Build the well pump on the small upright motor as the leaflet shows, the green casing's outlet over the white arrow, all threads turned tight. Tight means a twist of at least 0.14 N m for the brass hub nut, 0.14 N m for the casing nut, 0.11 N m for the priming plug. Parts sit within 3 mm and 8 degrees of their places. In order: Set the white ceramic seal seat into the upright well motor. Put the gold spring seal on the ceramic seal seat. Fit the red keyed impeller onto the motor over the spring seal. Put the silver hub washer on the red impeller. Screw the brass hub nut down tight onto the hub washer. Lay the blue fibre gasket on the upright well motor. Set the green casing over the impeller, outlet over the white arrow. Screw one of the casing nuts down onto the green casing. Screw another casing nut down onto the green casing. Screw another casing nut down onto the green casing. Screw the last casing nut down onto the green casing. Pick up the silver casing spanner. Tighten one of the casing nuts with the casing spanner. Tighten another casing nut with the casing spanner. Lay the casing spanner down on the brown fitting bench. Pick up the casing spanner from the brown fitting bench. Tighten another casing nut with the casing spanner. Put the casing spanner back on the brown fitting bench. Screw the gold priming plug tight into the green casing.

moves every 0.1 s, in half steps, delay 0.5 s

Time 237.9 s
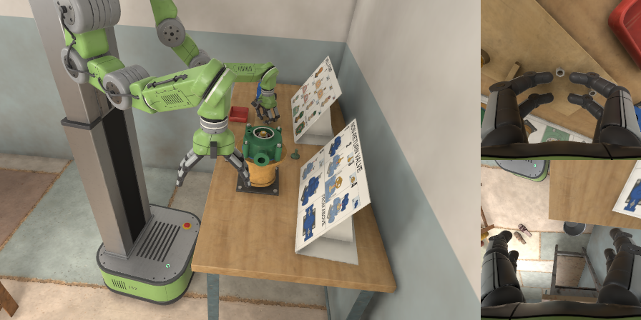C539 R490633398500600499600500503126t518418642i518582642m482582642r482418642e432596442 L545706588509599506447500585021t519519631i518481631m482481631r482519631e467627564

Li500499500m500505500r500495500
Lm500505500r500495500
Lm500505500r500495500
Lt500498499i500503499m500502498r500498498
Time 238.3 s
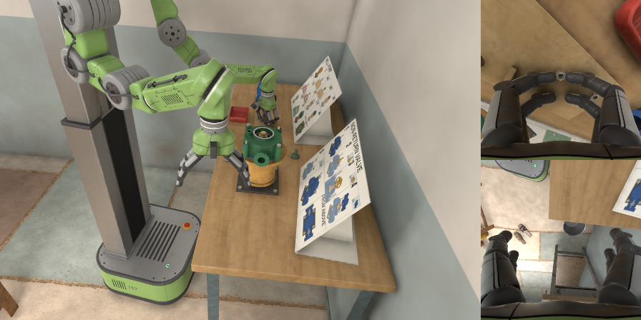C539 R490633398500600499600500503126t518418642i518582642m482582642r482418642e432596442 L544708588509599506447500585010t518513631i518487631m482487631r482513631e466627564

Lt500496499i500505498m500504497r500496497
Lt500496499i500505498
hold
Lt500497499
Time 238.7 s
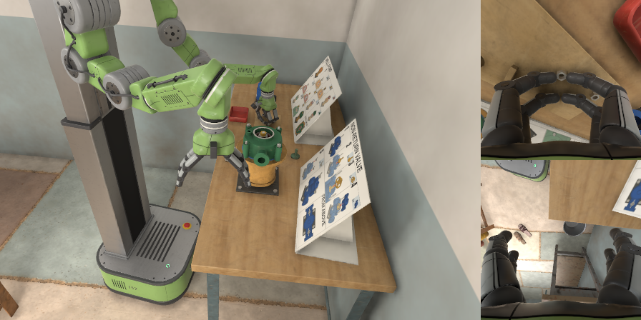C539 R490633398500600499600500503126t518418642i518582642m482582642r482418642e432596442 L544708588509599506447500585012t519515630i518486630m482493631r482507631e466627564

hold
hold
L500498500
L500496500
L497494500
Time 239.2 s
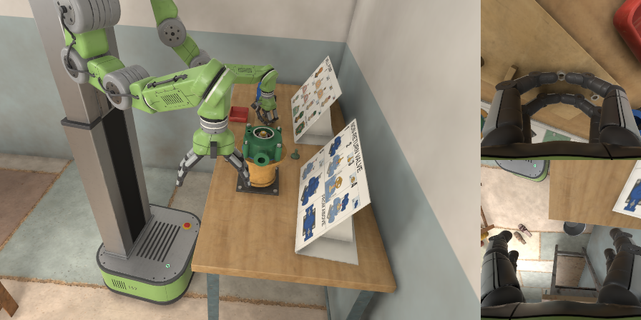C539 R490633398500600499600500503126t518418642i518582642m482582642r482418642e432596442 L544708588509599506447500585008t519513630i518488630m482494630r482506630e466627564

L497492500
L498490501
L497486500
L496472493
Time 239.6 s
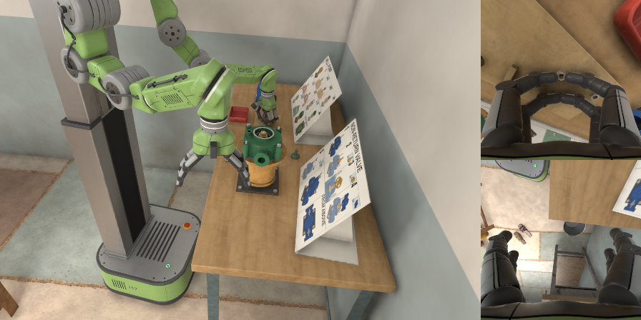C539 R490633398500600499600500503126t518418642i518582642m482582642r482418642e432596442 L545707588509599506447500585008t519512630i518488630m482494630r482506630e467627564

L494458484
L488444462500498500500
L483434438498494501500
L480426422498492501500
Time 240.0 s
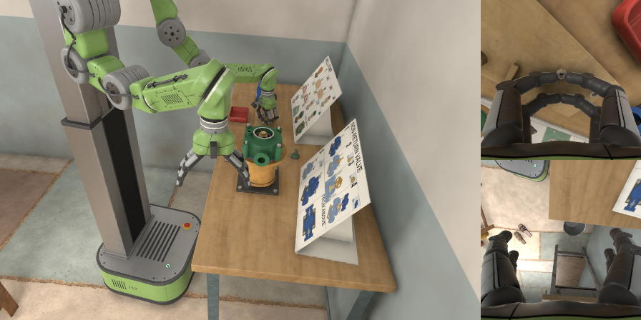C539 R490633398500600499600500503126t518418642i518582642m482582642r482418642e432596442 L544705588509599506447500585007t519512630i518488630m482494630r482506630e466627563

L479424412500492500500
L485424407500490500500
L491424407498490501500
L495422406497490503500
